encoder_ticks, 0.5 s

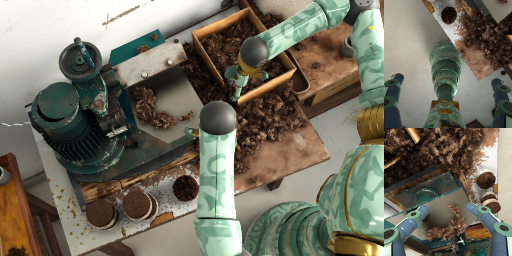R joints 123 65 -121 116 94 -65 -66, 394 -218 308, 24 15 -96, -41 91 4, 36, tips 0 -25 97, 0 22 97. L joints 126 20 -93 92 -59 97 -17, 358 4 465, 0 0 -100, 0 -100 0, 83, tips 0 50 96, 0 -49 97. Torso joints 411. Camera 264 283 1341, 17 -33 -93, -94 -33 -6
3444,2791,669,3367,3117,1307,1302,36,0,-25,97,0,22,97,3479,2273,985,3092,1372,3148,1854,83,0,50,96,0,-49,97,411

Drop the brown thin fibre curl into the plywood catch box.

3262,2640,716,3153,3119,1518,1089,32,0,-22,97,0,21,97,3480,2273,986,3093,1372,3147,1855,83,0,50,96,0,-49,97,411
